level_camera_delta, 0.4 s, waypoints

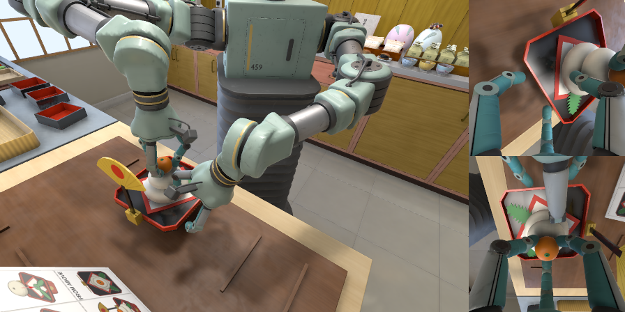R -142 352 392, -1 100 0, -90 -1 -44, 33, tips 0 -23 146, 19 13 145, -23 13 146. L -74 418 336, -46 86 22, -77 -51 38, 80, tips 0 49 147, 41 -24 146, -40 -23 147. Base. Camera 515, 3 63 78, 100 -5 0

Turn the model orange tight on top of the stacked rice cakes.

R502502498500462500485t500532481i465475470m541475468 L496517505498501495485t500491501i500500500m500500500 B500500500
